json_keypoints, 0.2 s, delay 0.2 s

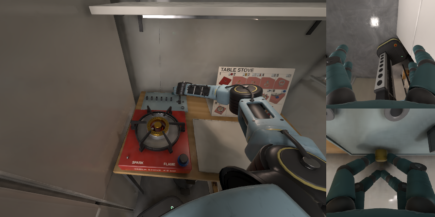R 690 -445 887, 68 -37 -64, 48 88 0, 16, tips 19 -15 130, 19 17 131, -19 5 131, -19 -5 131. L 157 459 1133, -5 7 -100, 83 -55 -8, 112, tips 19 66 131, 19 -66 131, -19 -66 131, -19 66 131. Base. Head -26 45. Camera 125 -36 1399, 63 -31 -71, -44 -90 0
{"right": {"points": [608.6, -400.7, 963.4, 681.4, -460.6, 887.0, 698.5, -429.2, 887.1], "thumb": [18.8, -14.9, 130.0], "index": [18.6, 17.1, 130.8], "middle": [-18.6, 5.2, 131.0], "ring": [-18.6, -5.0, 131.1]}, "left": {"points": [162.0, 451.2, 1252.4, 211.3, 423.2, 1127.8, 101.7, 495.6, 1137.8], "thumb": [18.6, 66.1, 131.1], "index": [18.6, -66.1, 131.0], "middle": [-18.6, -66.1, 131.0], "ring": [-18.6, 66.1, 131.0]}, "base": [0.0, 0.0, 0.000], "head": [-0.458, 0.794]}

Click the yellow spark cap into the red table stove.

{"right": {"points": [576.5, -405.9, 967.0, 660.6, -445.9, 890.7, 667.4, -426.2, 890.7], "thumb": [18.8, -2.2, 124.5], "index": [18.6, -5.0, 121.6], "middle": [-18.6, -16.8, 118.2], "ring": [-18.6, 17.7, 118.1]}, "left": {"points": [161.6, 451.1, 1252.5, 211.1, 423.0, 1128.0, 101.5, 495.4, 1137.7]}, "base": [-0.1, 0.0, 0.000]}
